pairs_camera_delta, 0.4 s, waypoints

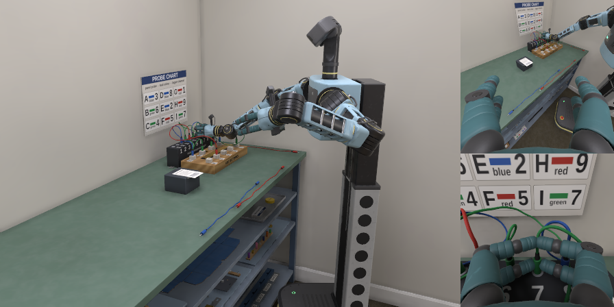R -201 -132 2391, -90 -7 43, 43 -25 86, 0, tips 19 -6 108, 19 6 107, -19 10 107, -19 -10 108. L 91 -87 1328, -31 15 94, 94 -9 32, 112, tips 19 66 131, 19 -66 131, -19 -66 131, -19 66 131. Base. Camera 685, 0 -96 -28

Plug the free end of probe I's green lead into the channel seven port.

R: position x=+0 y=+0 z=+0 rotation rx=+0.0 ry=+0.0 rz=-0.1 grip=+25 thumb thumb_x=+0 thumb_y=-14 thumb_z=+2 index index_x=+0 index_y=+15 index_z=+2 middle middle_x=+0 middle_y=+9 middle_z=+2 ring ring_x=+0 ring_y=-9 ring_z=+1 | L: position x=+0 y=+0 z=-1 rotation rx=+0.1 ry=+0.0 rz=+0.0 thumb thumb_x=+0 thumb_y=+0 thumb_z=+0
